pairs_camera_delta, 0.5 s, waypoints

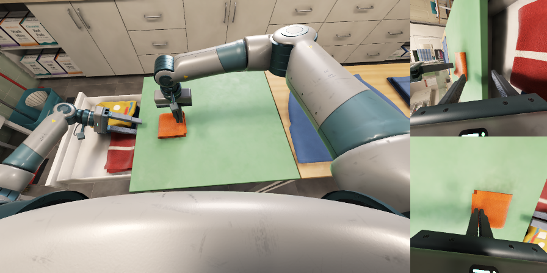R -114 -76 702, 0 45 89, -100 7 -3, 4. L -316 -45 737, 86 16 48, -49 52 70, 78. Base. Head 0 63. Camera 1466, 0 -45 -89

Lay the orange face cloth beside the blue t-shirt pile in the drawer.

R: position x=-1 y=+10 z=+20 grip=+3 | base forward=+0 left=+0 turn_left=+0.0
